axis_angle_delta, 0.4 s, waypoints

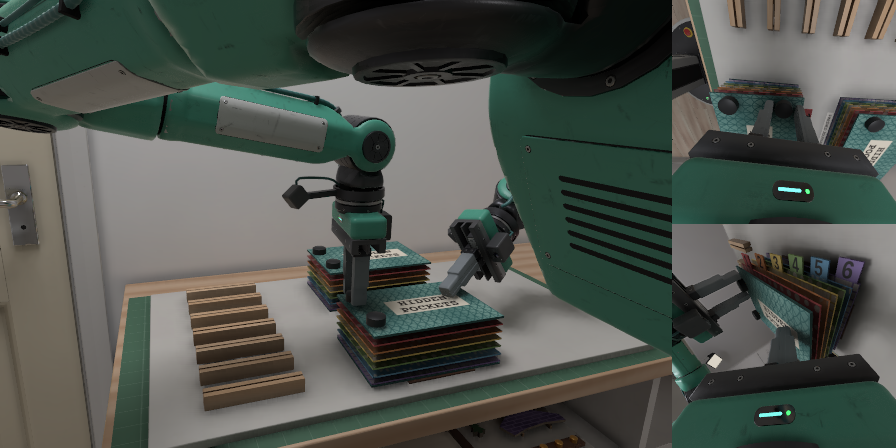R 449 -34 940, -35 79 -50, -1 -54 -84, 0. L 473 109 943, 1 0 -100, 99 -10 1, 32. Base. Camera -116 355 1211, 91 -33 -26, -34 -94 2

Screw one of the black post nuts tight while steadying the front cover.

right position: 0.0 0.0 -0.3; rotation: -1.00 0.02 0.04 0.3
left position: 0.0 0.0 0.0; rotation: -0.38 0.09 0.92 0.3; gripper: 2.9
base: 0.0 0.0 0.0
